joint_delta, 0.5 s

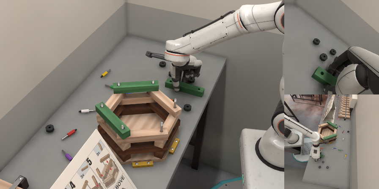R joints 22 8 123 -64 64 95, 441 -292 22, 0 0 -100, -26 -97 0, 24, tips 21 43 177, 33 89 178, 9 89 178, -14 57 91, -30 56 82. Torso joints 404. Base. Camera 424 879 969, 11 -75 -65, -99 -15 0

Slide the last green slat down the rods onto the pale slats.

R498469488509538453484t504539485i497481493m499480491r500500494l501502495 B500500500
